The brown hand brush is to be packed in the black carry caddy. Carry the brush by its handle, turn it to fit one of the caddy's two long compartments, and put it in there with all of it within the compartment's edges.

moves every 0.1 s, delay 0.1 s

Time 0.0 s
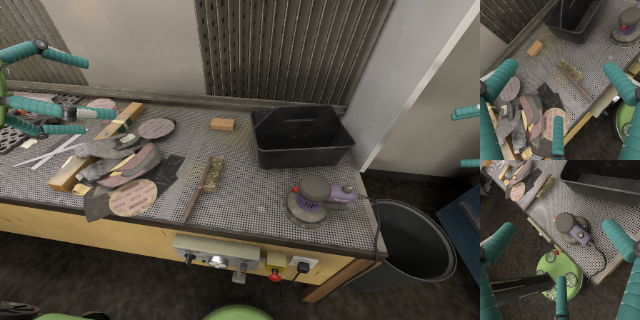C547 R595554320430558542555505583102e627561239 L446538316554553565580494440102e374562262

hold
R500503500 L500503500
R500509500e500509500 L500509500e500509500
R500518500e500518499 L500518500e500518500
R500527500e500525499 L500527500e500527500
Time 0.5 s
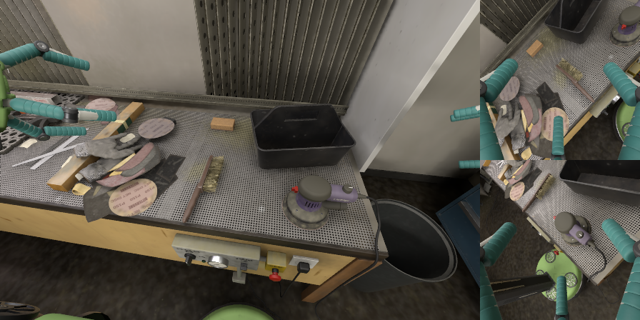C547 R595555320430558542555505583102e627561239 L446539316554553565580494440102e374562262

R500531500e500527498 L500531501e501531501
R500529500e500526498 L500529500e501530501
R500525500e500524499 L500525500e500525500
R500523500e500524500 L500523499e500523500
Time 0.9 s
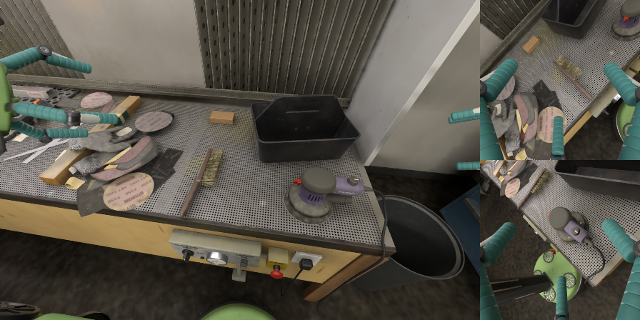C547 R595556320430558542555505583102e627561238 L446540316554553565580494440102e375563262

R500520500e500524502 L500521500e499519499
R500513500e499519504 L500514500e499512499
R500506500
hold
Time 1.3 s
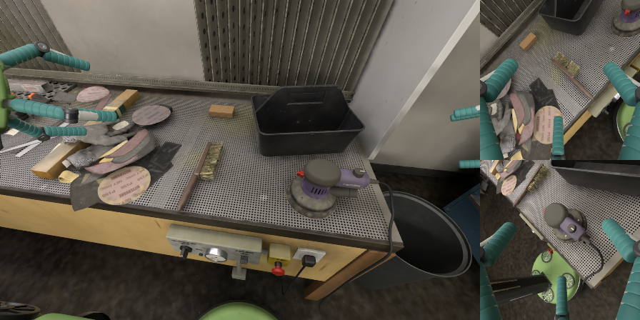C547 R595555320430558542555505583102e627561239 L446538315554553565580494440102e374562261

hold
L498513503498500499500
L497528508495500498500
L497544513492500496500
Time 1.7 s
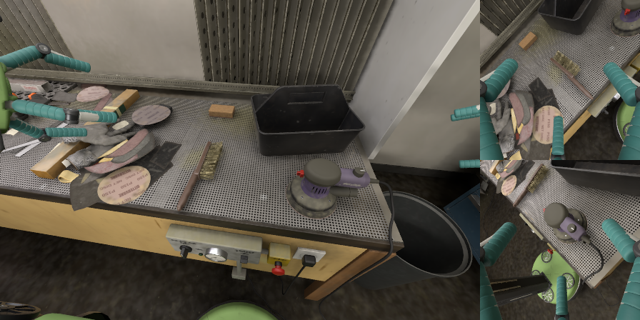C547 R595555320430558542555505583102e627562239 L445541316554554565580493440102e374563262

L498553515489501494500
L502558517486502493500
L506559518484503492500
L513557519483503492500
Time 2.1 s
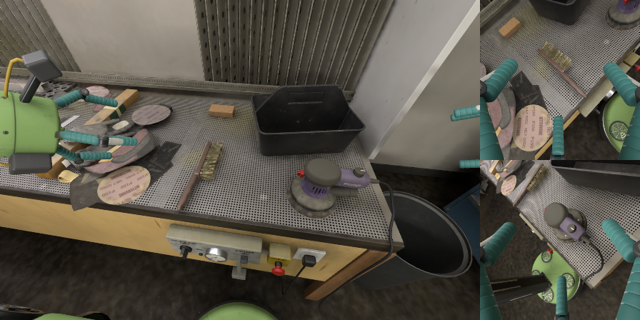C547 R595555320430558542555505583102e627562239 L445559322559558556577478440102e379579261

L519555520482503493491
L525553520481502495500
L529551519480501499484
L527547515483497505500e495472523
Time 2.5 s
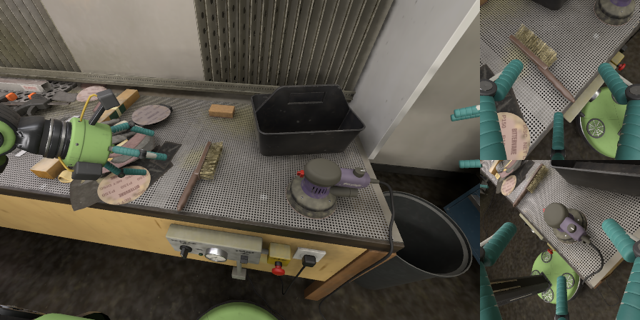C547 R595555320430558542555505583102e627562239 L452579329566564539573459445090e381584261

L522542511487493511489e501479529
L515536507492490516500
L509529504496489518492
L503525502498489519500
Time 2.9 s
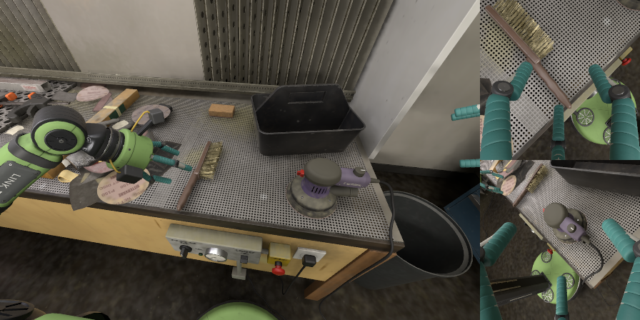C547 R595554320430558542555505583102e627562239 L460593332554578533582462457071e381577270

L500522500500489519497
L498520499501490518500
L496518499501490517500
L496515499501492515500
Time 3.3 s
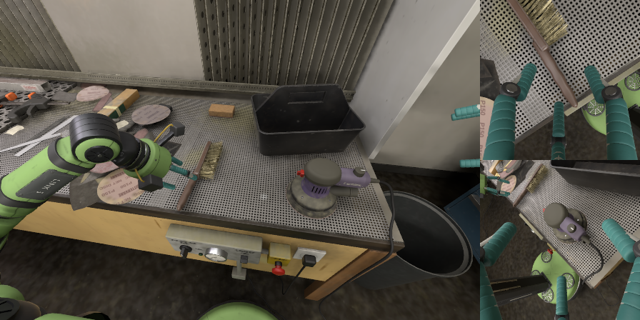C547 R595554320430558542555505583102e627562239 L460601332530588538593482469064e386580280

L496512499501493514500
L496509499501494511500
L496507499501495508500
L498505499
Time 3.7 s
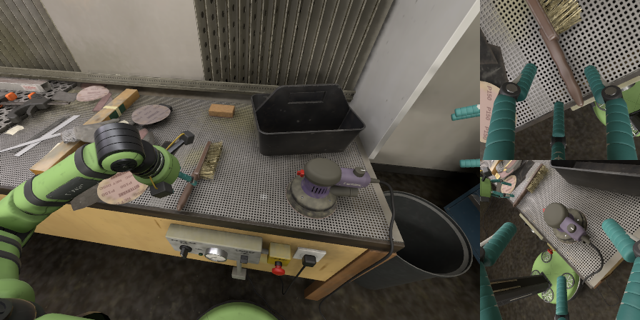C547 R595554320430558542555505583102e627562239 L459606332513590541597497477064e392583286

L499502499500499502500
hold
hold
hold
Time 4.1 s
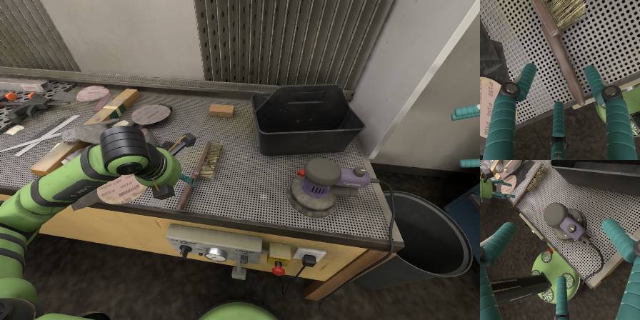C547 R595554320430558542555505583102e627562239 L458607332509591541598500479064e393584287

L501510504
L502519508500501500488
L503525510
L503524510500500500485
L502520509
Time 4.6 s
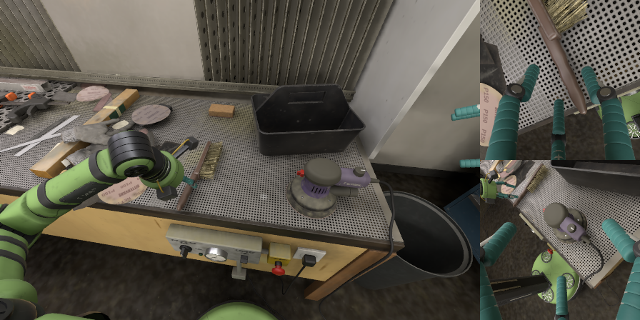C547 R595554320430558542555505583102e627562239 L459612334509591541598500478052e393586286

L501517507
L501512505
L501508503
L501504502
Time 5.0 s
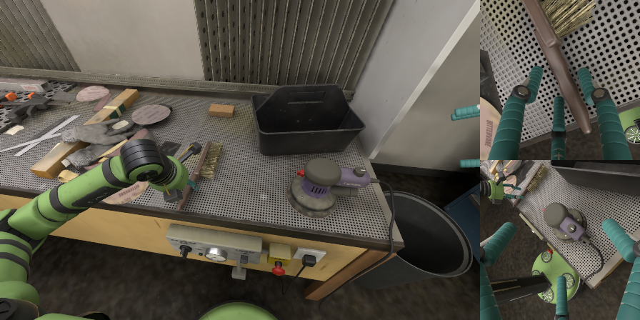C547 R595554320430558542555505583102e627562239 L460618337509591541598500478048e394588285

hold
hold
L500500500500500500460
L500500500500500500460
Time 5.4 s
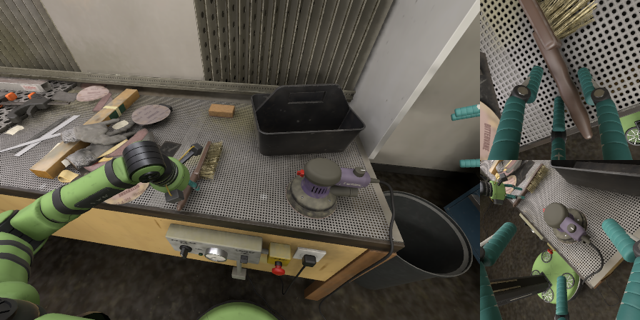C547 R595554320430558542555505583102e627562239 L460619337509591541598500478048e394589285

L500501500500500500460
L500501500500500500467
hold
hold
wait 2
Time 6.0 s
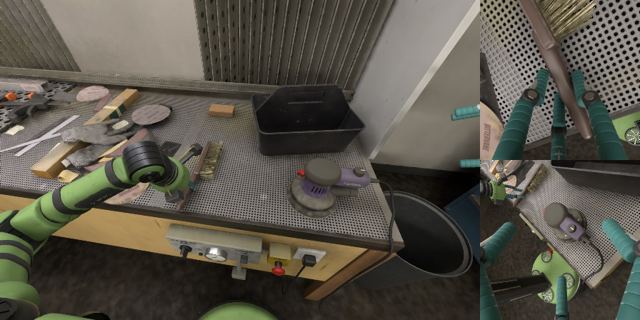C547 R595554320430558542555505583102e627562239 L460619337509591541598500478033e394589285

L500488501
L501473501
L506454505501502501500e508482524
L512442508503504501500e510468532
L519439513505509503500e512457536
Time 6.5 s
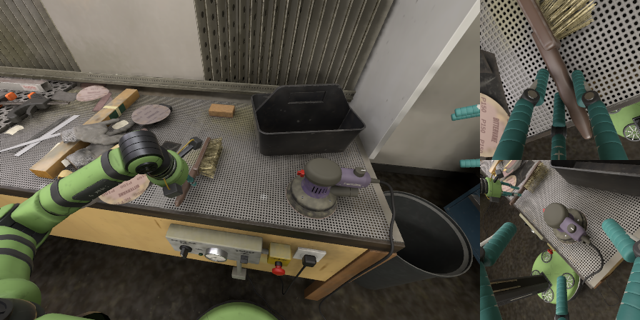C547 R595554320430558542555505583102e627562239 L460612337509591540597500478033e396586288

L524443516507514505500e514452534
L527452518508519507500e515458529
L527461519509520508500e516464524
L527469520509521508500e518470520
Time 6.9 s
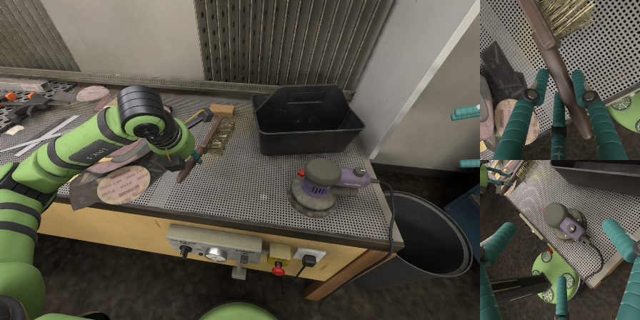C547 R595554320430558542555505583102e627562239 L468592343510589544593508463033e401571301

L528474520509521508500e518477517
L528478520509521507500
L529481520509520507500
L530483520509520507500
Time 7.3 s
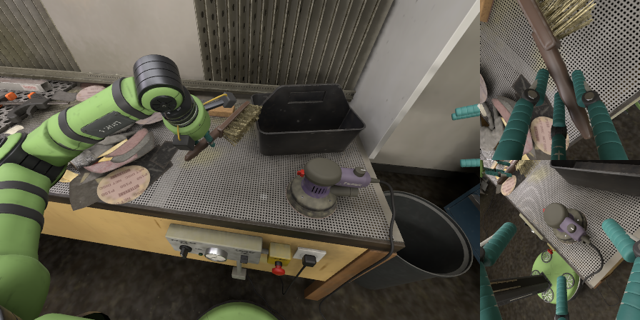C547 R595554320430558542555505583102e627562239 L478582350513586549579521442033e408562308

L531485521509520508500
L533487522509521508500
L534488522509521508500
L536490523509521507500
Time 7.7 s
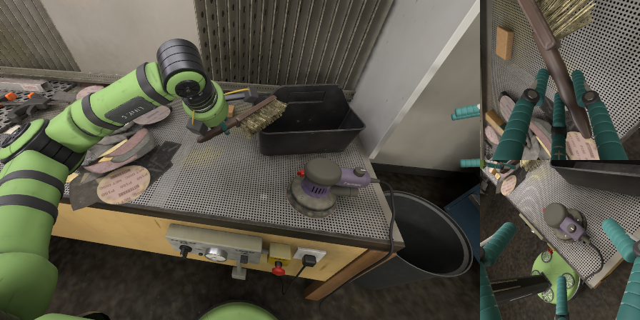C547 R595554320430558542555505583102e627562239 L489577357517583553559535427033e417559313

L537491525509520507500
L541493527508520507500
L545493530508520507500
L550495533508520507500
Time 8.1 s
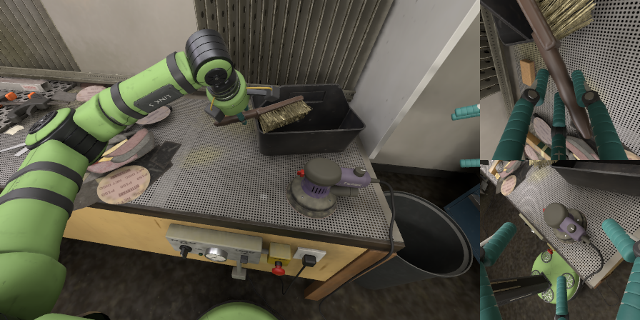C547 R595554320430558542555505583102e627562239 L502574366523580556535547419033e427556317

L553497536508519506500
L555499536507515505500
L554500536506511503500
L549501532504507501500
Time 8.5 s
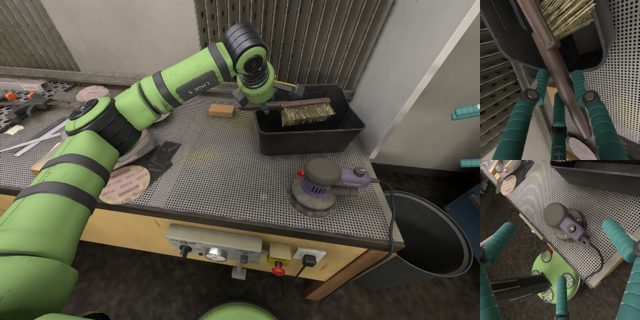C547 R595554320430558542555505583102e627562239 L520573378528578556510555417033e444552319

L542502528
L532502521
L524502516
L514500509
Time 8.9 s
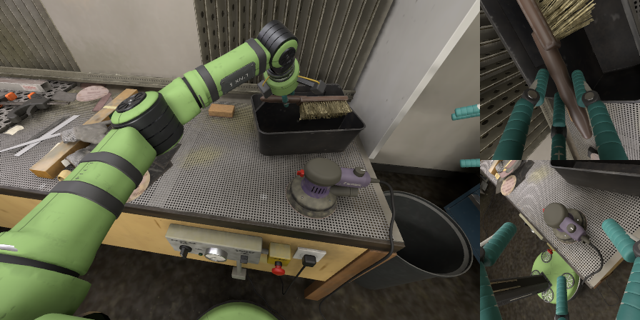C547 R595554320430558542555505583102e627562239 L536574389530577556504558418033e463549318

hold
hold
hold
hold
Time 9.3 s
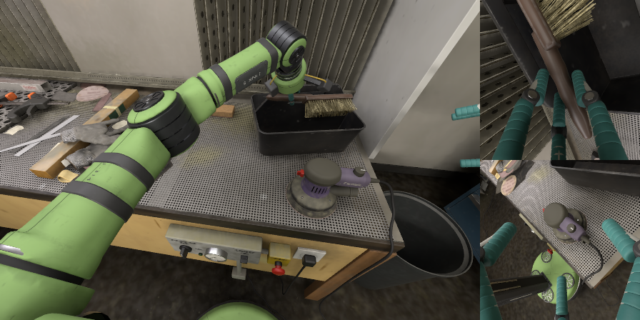C547 R595554320430558542555505583102e627562239 L539574391530577557504558419033e469548316

L501512501499501499500
L502524502498502498500
L502537503496503498500
L503541504494503498500
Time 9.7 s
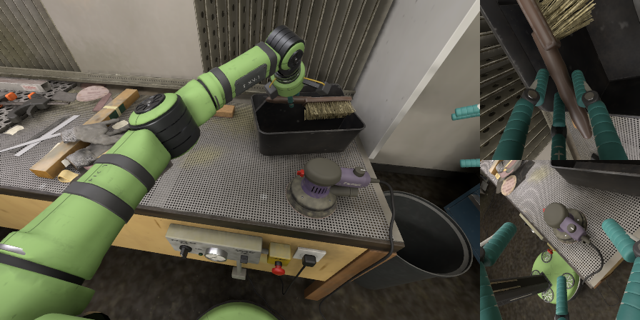C547 R595554320430558542555505583102e627562239 L539578392531577555503557418033e469550316

L503543503494503499500
L503540503495503499500
L503536503
L502532503
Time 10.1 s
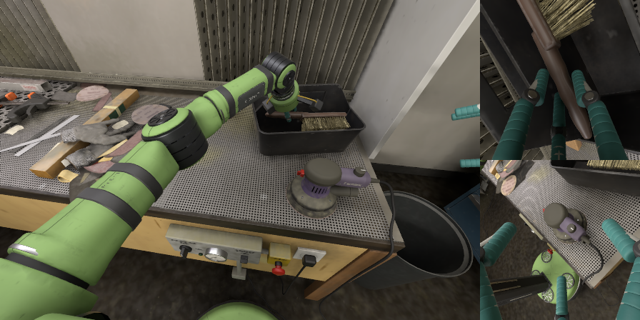C547 R595554320430558542555505583102e627562239 L540593393534581549501552414033e473556315

L501528503
L501524502
L502519502
L501516501
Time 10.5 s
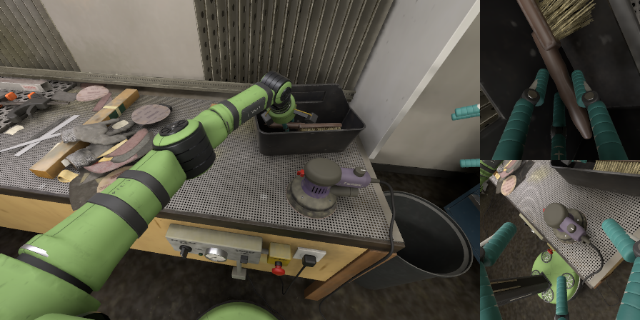C547 R595554320430558542555505583102e627562239 L541604394534581548500551414033e476560314

L501512501
L501508501
hold
L500501500
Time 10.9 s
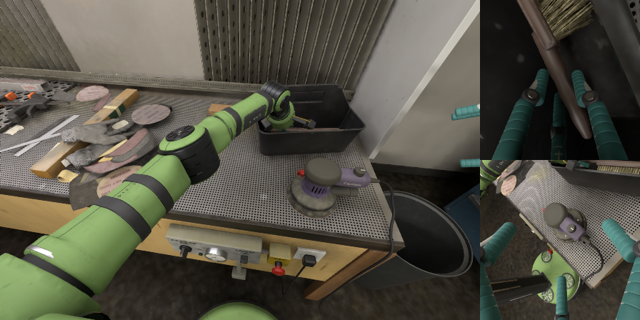C547 R595554320430558542555505583102e627562239 L541609394534581548500551414033e478562313

hold
hold
hold
L500500500500500500513
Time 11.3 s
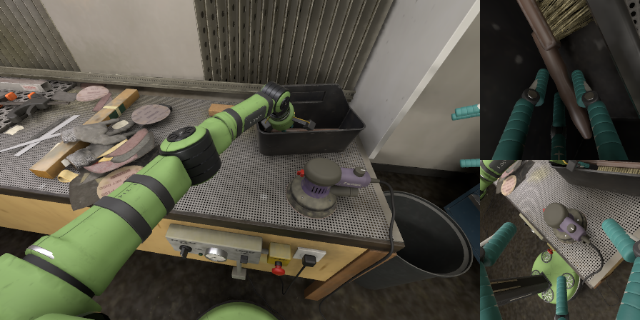C547 R595554320430558542555505583102e627562239 L541610394534581548500551414033e478562312

hold
hold
hold
L500499500
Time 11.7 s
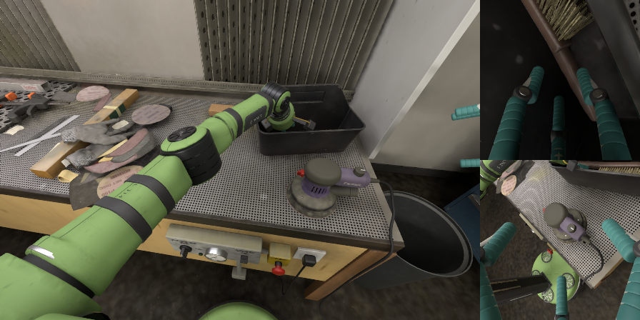C547 R595554320430558542555505583102e627562239 L541609394534581548500551414046e478562313

L500490497
L500477494
L500462489
L501450485500500500521
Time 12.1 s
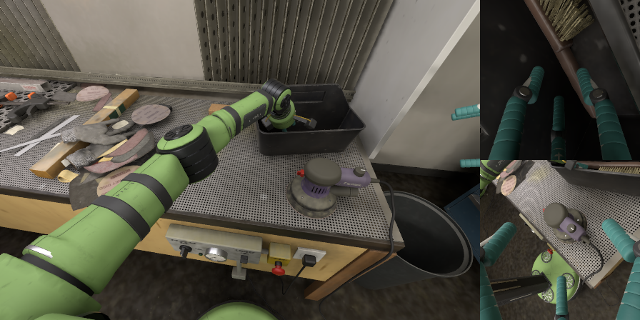C547 R595554320430558542555505583102e627562239 L541606393534581548500551414046e476561314

L501442482
L501438481501500499540
L500438479505499497540e479481507
L498440476508499495540
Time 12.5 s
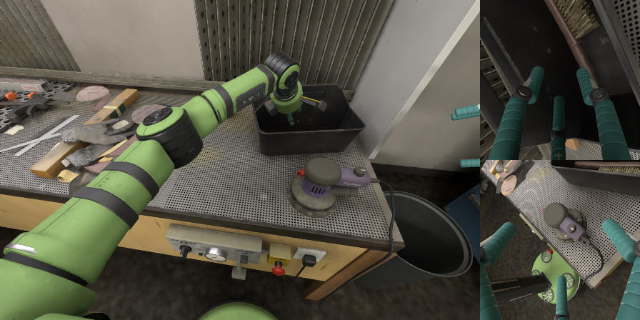C547 R595554320430558542555505583102e627562239 L542587388535580549501552414046e469554316

L494446473510499494540
L490454471509499495540
L489465472507499496528
L490476476504500498500
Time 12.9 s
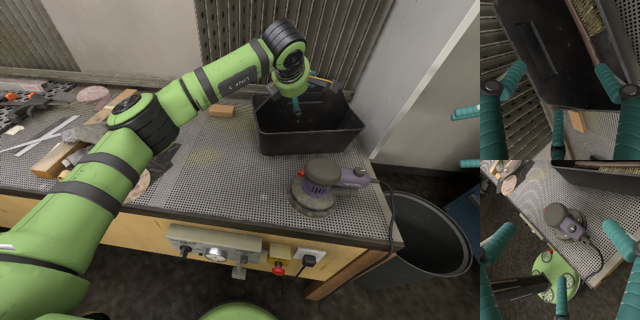C547 R595555320430558542555505583102e627562239 L540568379538572557505560420093e458550319

L493486484
hold
hold
hold
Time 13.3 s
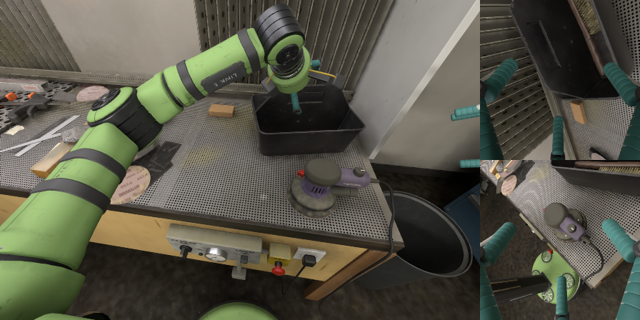C547 R595554320430558542555505583102e627562239 L537561372540569560506563423102e452548319

hold
hold
hold
hold
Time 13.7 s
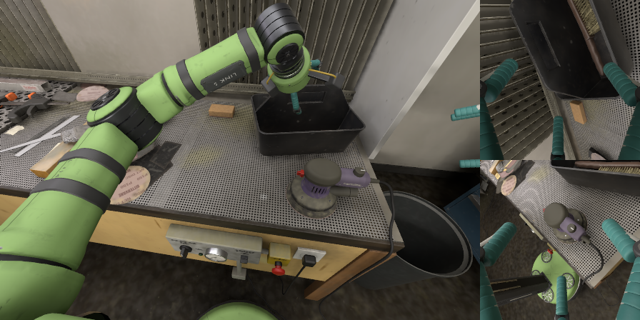C547 R595555320430558542555505583102e627562239 L537561372540570560506563423102e452548319

hold
hold
hold
hold
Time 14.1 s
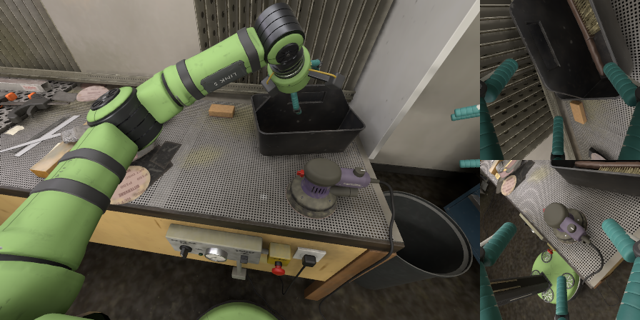C547 R595555320430558542555505583102e627562239 L537561372540570560506563423102e452548319

done
